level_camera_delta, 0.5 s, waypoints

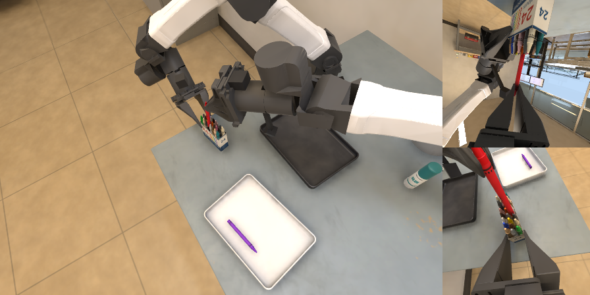R -103 548 371, 37 69 -63, -86 0 -51, 29. L -73 448 337, -89 27 37, -39 -2 -92, 7. Camera 604, -10 88 47, 99 11 0

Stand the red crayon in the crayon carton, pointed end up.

R500500500500500500499 L497534501498500496493
